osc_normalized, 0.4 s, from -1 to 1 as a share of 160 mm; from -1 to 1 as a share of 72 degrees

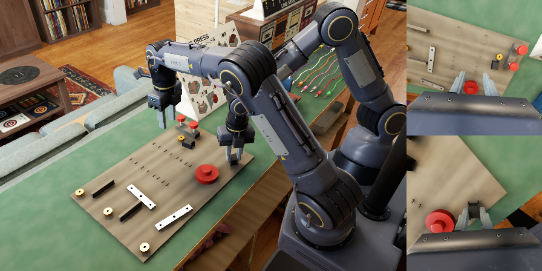R 398 74 46, 0 0 -100, -66 -75 0, 25. L 579 192 177, 0 0 -100, 17 -99 0, 39. Base. Camera -11 738 773, 49 -60 -64, -77 -64 1

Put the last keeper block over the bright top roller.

[-0.003, -0.062, 0.417, 0.000, 0.001, 0.061, 0.99, -0.003, -0.111, -0.079, 0.000, 0.000, 0.000, 0.28, 0.000, 0.000, 0.000]
